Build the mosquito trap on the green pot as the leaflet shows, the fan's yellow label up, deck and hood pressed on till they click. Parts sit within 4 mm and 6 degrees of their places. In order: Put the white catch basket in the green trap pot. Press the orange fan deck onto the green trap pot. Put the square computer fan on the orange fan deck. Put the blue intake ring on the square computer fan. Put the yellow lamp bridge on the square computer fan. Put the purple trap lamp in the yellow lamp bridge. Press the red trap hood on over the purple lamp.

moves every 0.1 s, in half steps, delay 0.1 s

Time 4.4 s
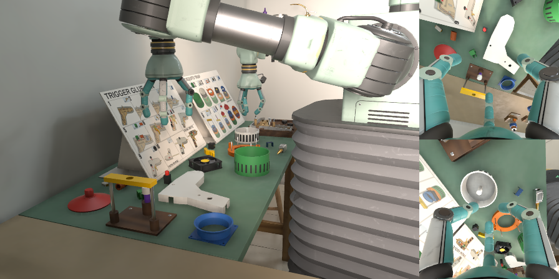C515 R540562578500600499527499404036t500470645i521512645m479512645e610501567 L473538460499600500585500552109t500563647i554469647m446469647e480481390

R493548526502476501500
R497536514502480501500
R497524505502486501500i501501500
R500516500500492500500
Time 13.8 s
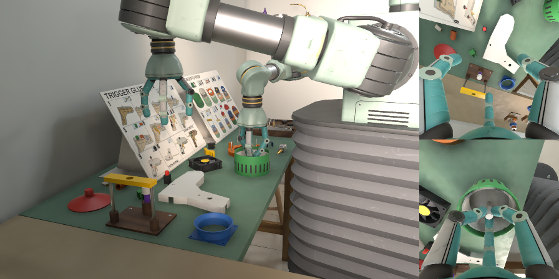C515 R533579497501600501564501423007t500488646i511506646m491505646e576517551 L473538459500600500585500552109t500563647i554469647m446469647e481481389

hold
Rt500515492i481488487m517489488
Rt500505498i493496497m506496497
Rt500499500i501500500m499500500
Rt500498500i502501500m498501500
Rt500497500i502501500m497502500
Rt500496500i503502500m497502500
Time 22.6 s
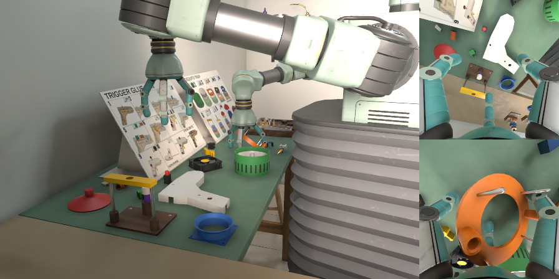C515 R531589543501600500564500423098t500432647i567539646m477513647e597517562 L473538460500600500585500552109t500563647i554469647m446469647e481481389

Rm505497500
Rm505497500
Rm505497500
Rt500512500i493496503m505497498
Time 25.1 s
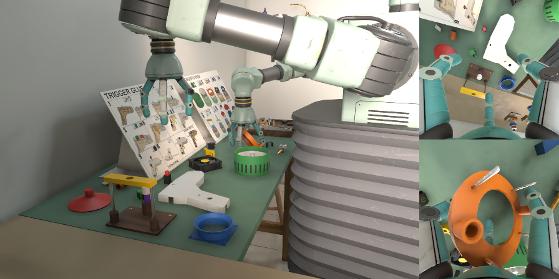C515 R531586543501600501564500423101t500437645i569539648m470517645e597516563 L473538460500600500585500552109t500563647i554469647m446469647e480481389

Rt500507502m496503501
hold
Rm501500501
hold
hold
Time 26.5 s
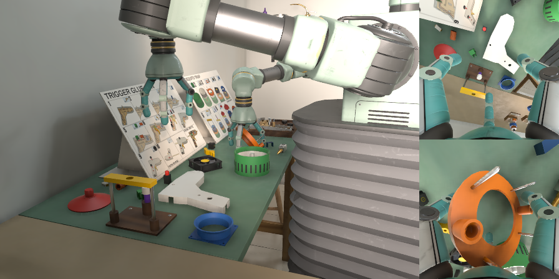C515 R531586543500600500564500423115t500436647i559534647m445532647e597516563 L473538460500600500585500552109t500563647i554469647m446469647e481481389

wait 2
R503496499
R503494499
R503492499
R501492498
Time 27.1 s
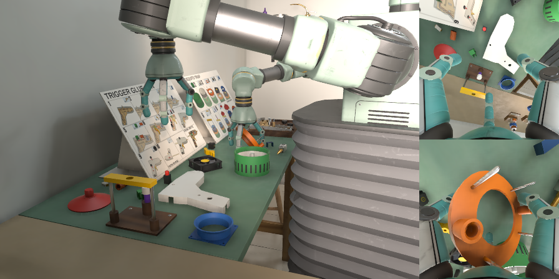C515 R531586543500600500564500423112t500436647i555532647m445532647e598516563 L473538460500600500585500552109t500563647i554469647m446469647e481481389

hold
hold
Ri499499500m501499500
Rt500504501i493496501m506496501
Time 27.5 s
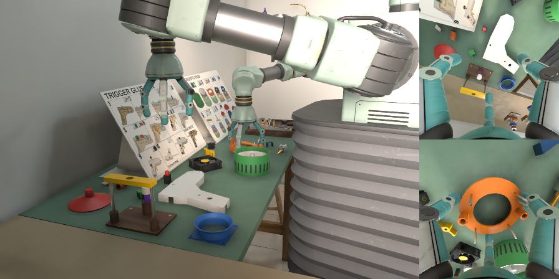C515 R531585543500600500564500423112t500436647i555532647m445532647e598515563 L473538460500600500585500552109t500563647i554469647m446469647e481481389

Rt500499500i500500499m500500499
Rt500495500i505503500m495503500
R503498499t500486499i514508499m486508499
Rt500488500
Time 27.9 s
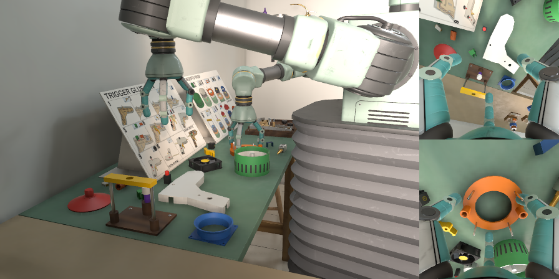C515 R531585543500600500564500423107t500437647i553530647m447530647e598515563 L473538460500600500585500552109t500563647i554469647m446469647e481480389

hold
R503498499t500498500
hold
hold
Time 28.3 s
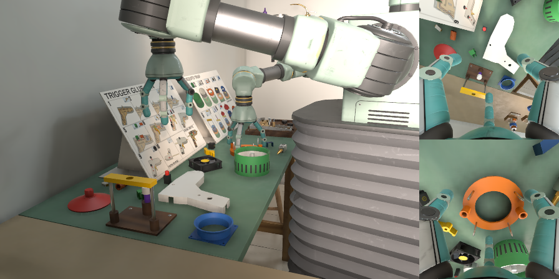C515 R531585543500600500564500423136t500424647i565538646m434538646e598515563 L473538460500600500585500552109t500563647i554469647m446469647e481481389

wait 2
R502498501
R502500501
R504502502
R504504500
R504506500
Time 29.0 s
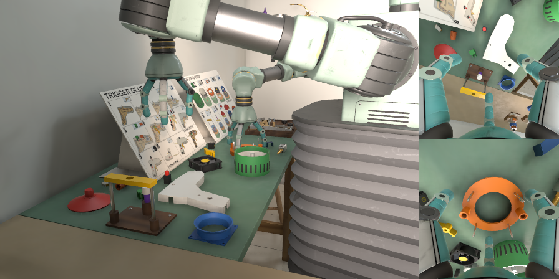C515 R531586543500600500564500423136t500424647i566538646m434538646e598516563 L473538460500600500585500552109t500563647i554469647m446469647e481481389

R503508499
R503508499
R501508498
R501506498
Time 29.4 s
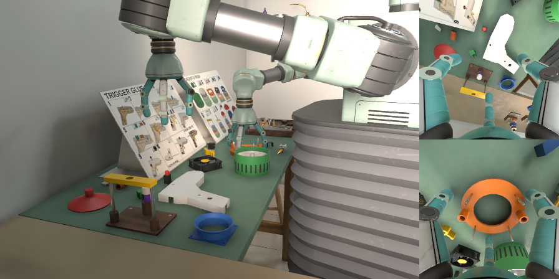C515 R532588543500600500564500423136t500424647i566538646m434538646e598516563 L473538460500600500585500552109t500563647i554469647m446469647e481481389

R501506498
hold
hold
hold
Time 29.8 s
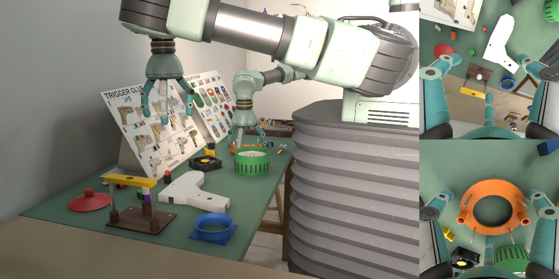C515 R532589543500600500564500423136t500424647i566538646m434538646e598517563 L473538460500600500585500552109t500563647i554469647m446469647e481481389

hold
R505498498
R510500499t500501500i499500500m501499500
R513502498
R513502498
hold
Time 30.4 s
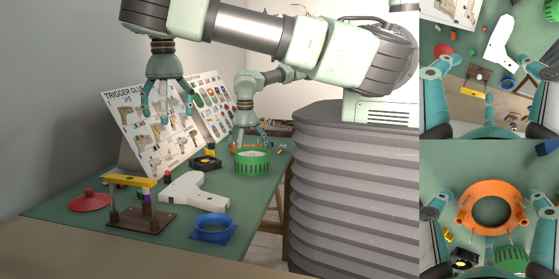C515 R533589543500600500564500423134t500425647i565538646m435537646e599518563 L473538460500600500585500552109t500563647i554469647m446469647e481481389

hold
hold
Rt500504500i496497500m504498500
Rt500505500i495497500m505498500
Rm505498500
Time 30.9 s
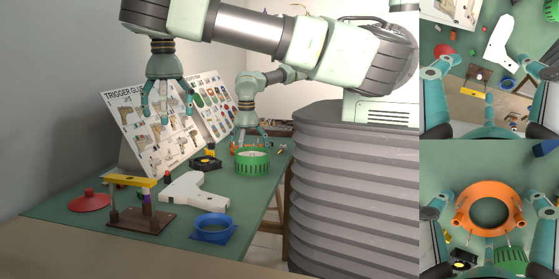C515 R533590543500600500564500423133t500425647i564537646m435537646e600518563 L473538460500600500585500552109t500563647i554469647m446469647e481481389

Rt500503500i495497500m505498500
Ri495497500m505497500
Rt500502500i495497500m505497500
Rt500503500i495497500m505497500
Rt500502500i499500500m500500501
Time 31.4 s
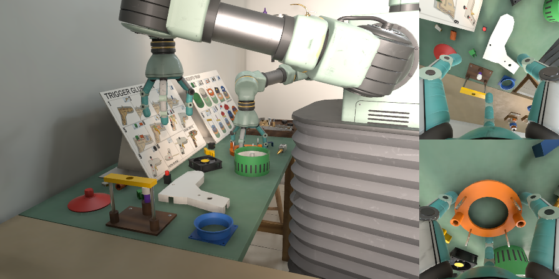C515 R533590543500600500564500423117t500431647i557533646m443533646e600518563 L473538460500600500585500552109t500563647i554469647m446469647e481481389

Rt500507501i489494501m511494501
Rt500515501i478488500m522487500
Rt500522501i470482498m531482498
Rt500522501i471483498
hold
Ri472484498m529484498
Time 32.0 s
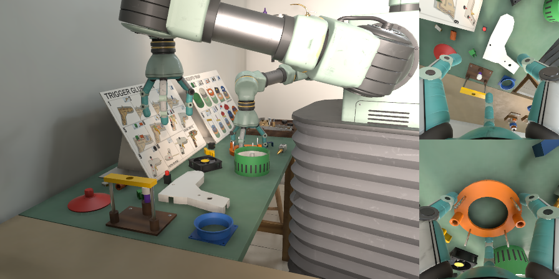C515 R533590543500600500564500423112t500433647i554531646m445531646e600518563 L473538460500600500585500552109t500563647i554469647m446469647e481481389

hold
hold
Rt500534498i458477492m542476492
Rt500541496i450472487m551471487
Rt500542496i449471486m551471486
Rm552470486
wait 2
R501486498t500542495i449470485m553470485
R501474498500498500500
R501458498500490500500
R502452496500480500500
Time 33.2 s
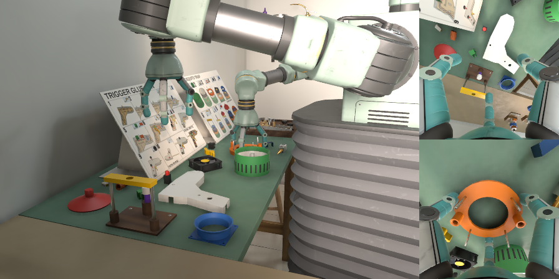C515 R533588543500600500564500423111t500434647i554531646m446532646e600517563 L473538460500600500585500552109t500563647i554469647m446469647e481481389

R503442490500468500500
R502436483500462500500
R500434475500456500500
R500438466500456500500
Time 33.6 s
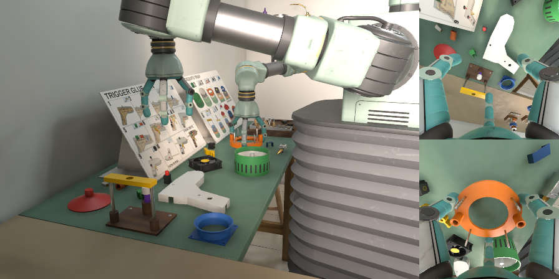C515 R533580542500600500575500434111t500434647i554531646m446532646e600511564 L474538460500600500585500552109t500563647i554469647m446469647e481480389

R501448457500454500500
R503454449500454500500
R501462439500454500500
R502470433500454500500
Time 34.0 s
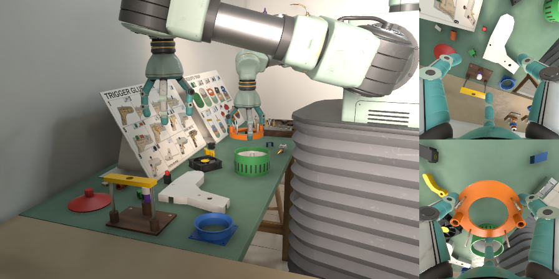C515 R533571535499600500590501456111t500434647i554531646m446532646e598504563 L473538460500600500585500552109t500563647i554469647m446469647e481480389

R502478426500454500500
R502486421498454499500
R500490420500454500500
R500494420500456500500
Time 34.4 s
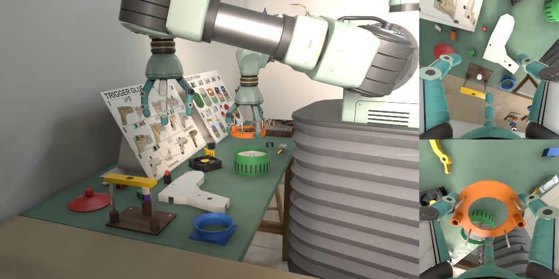C515 R533567524499600500598501482111t500434647i554531646m446532646e593501561 L473538460500600500585500552109t500563647i554469647m446469647e481481389

R502498421499456502500
R502500421499456502500
R502502428499454502500
R500502436500454500500
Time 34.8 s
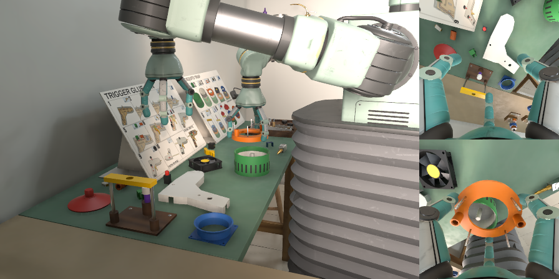C515 R533566510499600500600501508111t500434647i554531646m446532646e585500557 L473538459500600500585500552109t500563647i554469647m446469647e481481389

R502502451500454500500
R503504461500454500500
R504504472500454500500
R502506479499456502500
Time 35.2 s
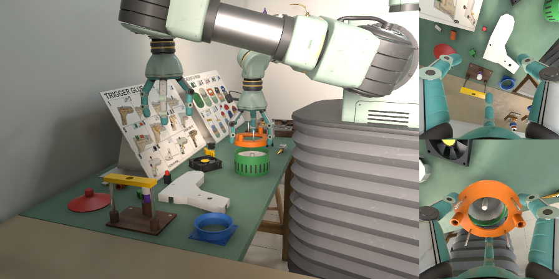C515 R533567501499600500594501535111t500434647i554531646m446532646e579499554 L473538459500600500585500552109t500563647i554469647m446469647e481481389

R502504488499462502500
R502504492499468502500
R502502496500480500500
hold
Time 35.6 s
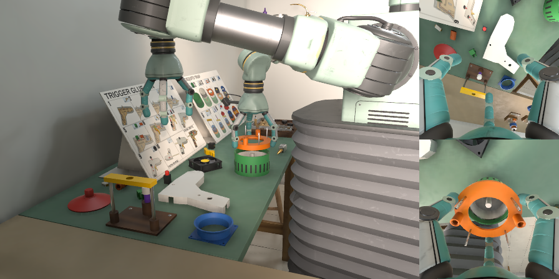C515 R533568498498600499583502556111t500434647i554531646m446532646e578499552 L473538459500600500585500552109t500563647i554469647m446469647e481481389

hold
hold
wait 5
R504498502
hold
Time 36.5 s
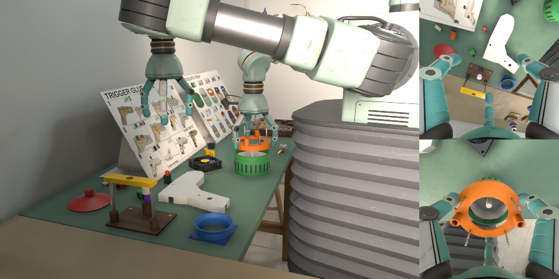C515 R533569498499600499580502559111t500434647i554531646m446532646e577499552 L473538459500600500585500552109t500563647i554469647m446469647e481481389

hold
hold
R503508499
R503518499
R503528499
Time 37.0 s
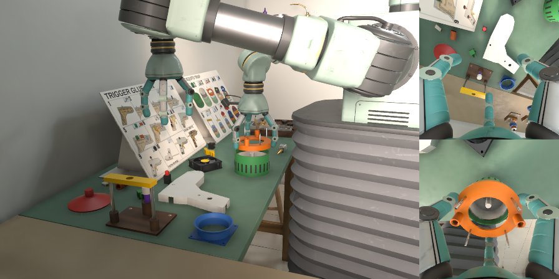C515 R533569498499600499580502559111t500434647i554531646m446532646e578499552 L473538459500600500585500552109t500563647i554469647m446469647e481481389

R503530499503498499500
R503530499
R503528499
R503526499500500500500
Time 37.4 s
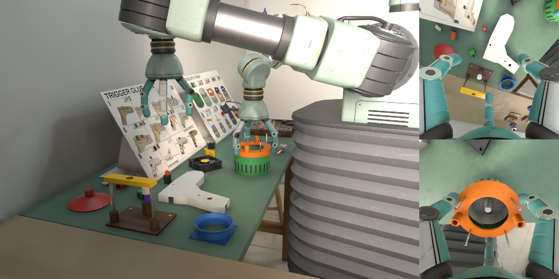C515 R533574498499600500580501560111t500434647i554531646m446532646e577502552 L473538459500600500585500552109t500563647i554469647m446469647e481481389

R503526499
R503526499
R503530499
hold
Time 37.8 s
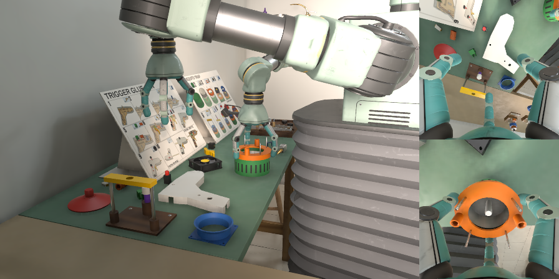C515 R533577498498600500580502560111t500435647i554531646m446532646e577504552 L474538459499600500585500552109t500563647i554469647m446469647e481480389

hold
R504516500
R504506500
R504498500
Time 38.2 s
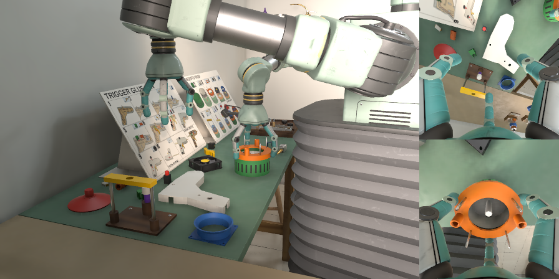C515 R533577498499600500580501560111t500435647i554532646m446533646e576504552 L474538459499600500585500552109t500563647i554469647m446469647e480481389

R504490500
R504488500
R503488499
hold
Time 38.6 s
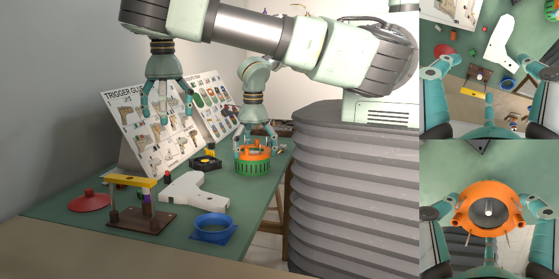C515 R533576498499600499580501560111t500435647i554531646m446532646e577503552 L473538460500600500585500552109t500563647i554469647m446469647e481481389

R503492499
R503494499
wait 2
R503500499
R503502499
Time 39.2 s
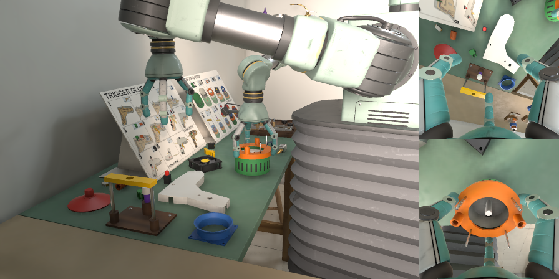C515 R533575498499600500580501560111t500435647i554531646m446532646e577503552 L473538459500600500585500552109t500563647i554469647m446469647e481480389

R503504499
R503504499t500531499i459476492m541476492
Rt500511501i486492501m515491501
Rt500499500i501500500m499500500
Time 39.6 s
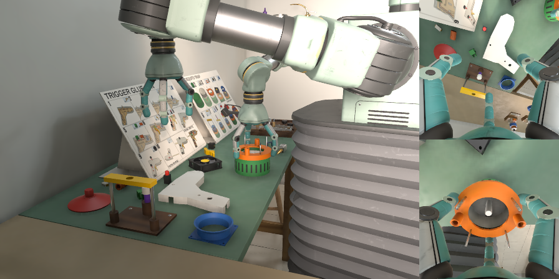C515 R533576498499600500580501560111t500435647i554531646m446532646e577503552 L473538459500600500585500552109t500563647i554469647m446469647e481480389

Rt500498500i502501500m498501500
Rt500497500i502501500m498502500
Rt500497500i503502500m497502500
Rt500492499i508505500m492504500
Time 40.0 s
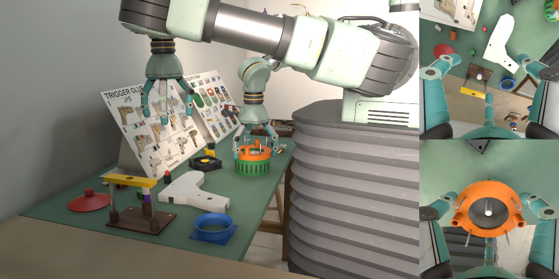C515 R533577498499600500580501560118t500431647i557533646m443534646e577504552 L473538459500600500585500552109t500563647i554469647m446469647e481481389

Rt500495500i506504500m494503500
Rt500498500i504502500m496501500
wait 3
R502484501 L506500506500492500500
R502466501 L508502514500480500500
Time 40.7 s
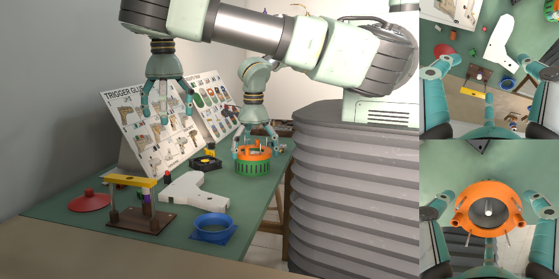C515 R533577498499600500580501560131t500426646i563537647m436536647e577504552 L473538459500600500585500552109t500563647i554469647m446469647e481481389

R500434500 L513508525500468500500
R503412499 L519512536500460500500
R504408502 L528518549500454500500
R511418508 L535524562500452500500
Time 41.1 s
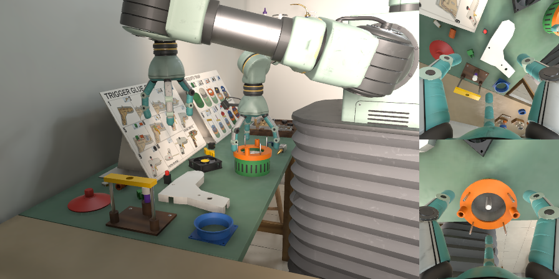C515 R533568498499600500580501560131t500427646i563537647m436536647e577498552 L475540463500600500577500564109t500563647i554469647m446469647e480482393

R525440529 L538530573500452500500
R543458555 L539532578502454501500
R564476583 L540534581502454501500
R577490601 L541536579502452501500
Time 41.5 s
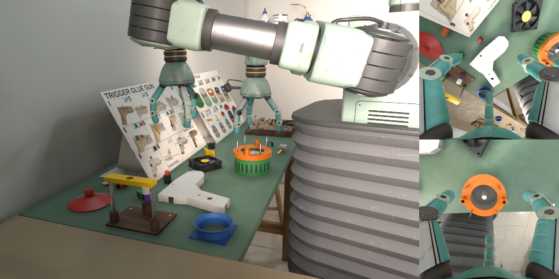C515 R536557502499600500580501560131t500427646i563537647m436536647e583490555 L480545474500600500556500583109t500563647i554469647m446469647e481486404

R586500610 L540540576500452500500
R588506611 L540542574500452500500
R588510611501500498500 L538546573500452500500
R586514610 L535548569502452501500
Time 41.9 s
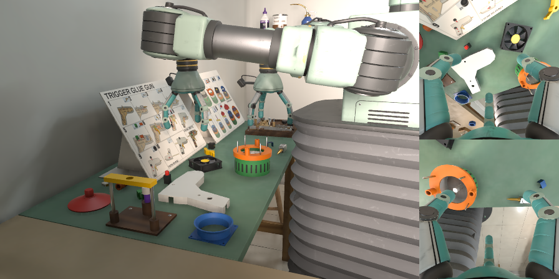C515 R549556520499600500580501560131t500427646i563537647m436536647e604490564 L487552488500600499530501595109t500563647i554469647m446469647e483491417

R584514609 L535554566502452501500e525554571
R581514603 L530560562502454501500e527560564
R568512585501500498500 L530566555500454500500e527564563
R553508565 L523568546500452500500
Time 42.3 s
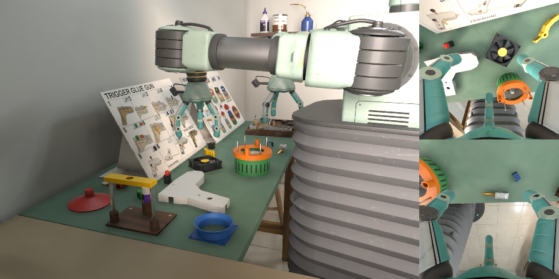C515 R564559539499600500580501560131t500427646i563537647m436536647e627492569 L493561500500600500503500600109t500563646i554469647m446469647e487499430

R534504541 L517562532502452501500
R521504525 L510556519502452501500
R510500510 L507542508502454501500
L504530505502454501500
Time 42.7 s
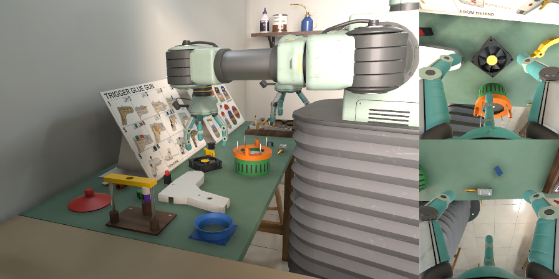C515 R571561549499600500580501560131t500427646i563537647m436536647e638494569 L496572507500600499475501597109t500563646i554469647m446469647e490509436

L502520501500460500500
L501512498500466500500
R501498498 L502506496500478500500
hold
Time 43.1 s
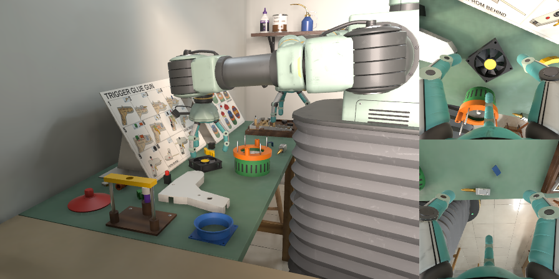C515 R572561549500600500580500560131t500427646i563537647m436536647e639494569 L496576508500600500454500589109t500563646i554469647m446469647e491513437

hold
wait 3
R500496496 L499496497
R498496495
hold
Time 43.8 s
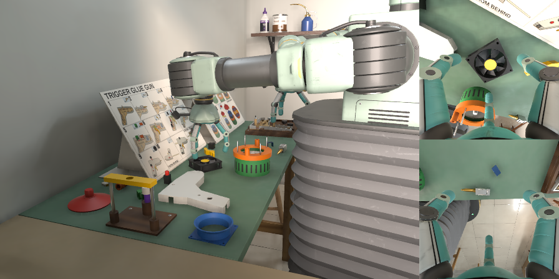C515 R572561549500600500580500560131t500427646i563537647m436536647e639494569 L496577508500600500448500585109t500563646i554469647m446469647e491514437

hold
hold
L499506497t500498500i499501500m501501500
L498518499
L498534499
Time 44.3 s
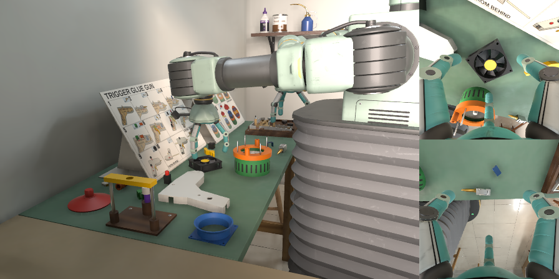C515 R571561549500600500580500560131t500427646i563537647m436536647e638494569 L496578508500600500448500585108t500562646i554469647m446469647e491513437

L500544500502500501500i499500500
L500546500i499500500m501500500
L501540498t500497500i497502500m503502500
L501528498t500489500i490506500m510506500
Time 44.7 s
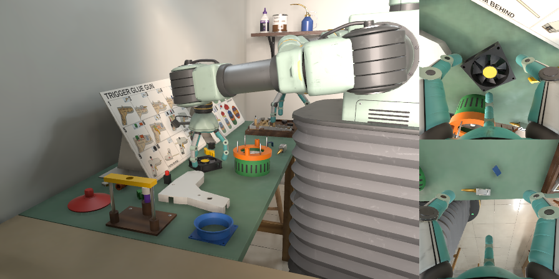C515 R571561549500600500580500560131t500427646i563537647m436536647e638494569 L496585508500600500448500585106t500561646i553469647m447469647e492518438

L502518496t500489500i490506500m510506500
L501508498t500491500i490506500m510505500
Li496502500m504502500
Lt500497500i501499500m499499500
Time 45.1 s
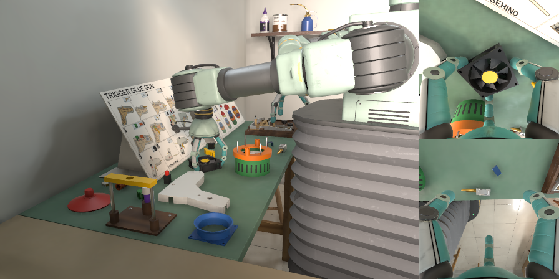C515 R571561549500600500580500560131t500427646i563537647m436536647e638494569 L496589508500600500448500585084t500549647i544475647m456475647e493521438

Lt500504500i493503499m506503499
Lt500495500i482510497m518510497
Lt500485498i471516493m529516493
Lt500482497i471515492m529515492
hold
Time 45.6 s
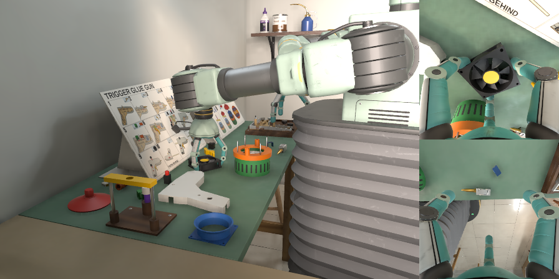C515 R571561549500600500580500560131t500427646i563537647m436536647e638494569 L496589508500600500448500585079t500549647i542479646m458479646e493521438

hold
L500484496
L502466496
L502434496500498500500
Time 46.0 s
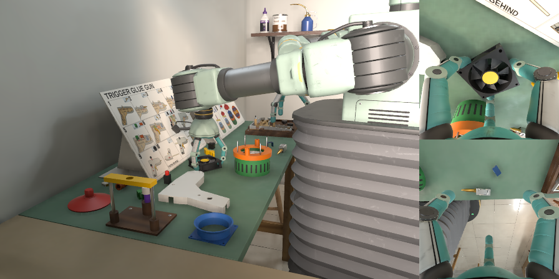C515 R571561549500600500580500560131t500427646i563537647m436536647e638494569 L496589508500600500448500585078t500547646i542480646m458479646e493521438

L507408495500494500500
L518384492500486500500
L533374489500478500500e494432499
L552384483500470500500e495442497
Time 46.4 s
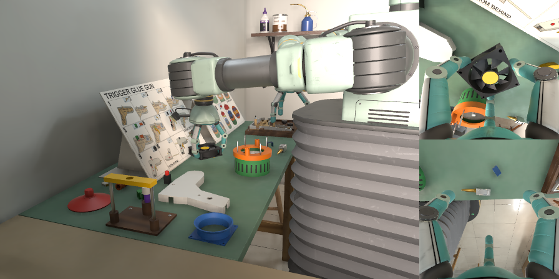C515 R571561549500600500580500560131t500427646i563537647m436536647e638494569 L497576508500600500445500584078t500547646i542480646m458479646e491512437

L570404476500462500500e498460499
L590434472500456500500
L607460467500454500500
L620484463500456500500
